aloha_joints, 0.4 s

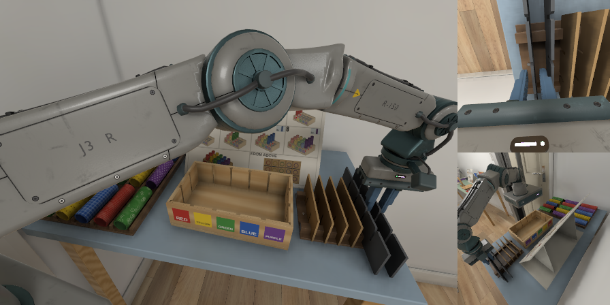R joints 42 72 -23 40 24 72 -64, 522 -541 61, 0 0 -100, -11 99 0, 18. Torso joints 510. Camera 95 -321 427, 80 26 -54, 30 -95 -1
[0.734, 1.248, -0.407, 0.698, 0.411, 1.250, -1.117, 0.17, 0.510]

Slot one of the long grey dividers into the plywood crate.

[0.735, 1.249, -0.406, 0.696, 0.410, 1.251, -1.125, 0.00, 0.510]
